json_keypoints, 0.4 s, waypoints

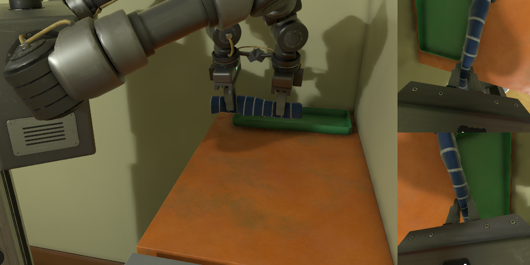R 618 -84 936, 11 22 -97, 61 75 24, 17. L 516 1 937, 19 15 -97, -61 -75 -24, 16. Base. Camera 74 -893 1283, 33 86 -40, 93 -37 -2
{"right": {"points": [604.6, -110.3, 1052.3, 607.1, -97.9, 931.6, 629.7, -70.4, 940.4]}, "left": {"points": [492.6, -17.3, 1053.1, 504.5, -12.7, 932.4, 526.8, 14.9, 941.2]}, "base": [0.0, 0.0, 0.000]}

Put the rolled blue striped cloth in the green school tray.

{"right": {"points": [604.5, -110.6, 1052.5, 607.7, -97.3, 932.0, 628.9, -71.5, 940.4]}, "left": {"points": [492.5, -17.6, 1053.3, 505.3, -11.9, 932.9, 525.9, 13.6, 941.0]}, "base": [0.0, 0.0, 0.013]}
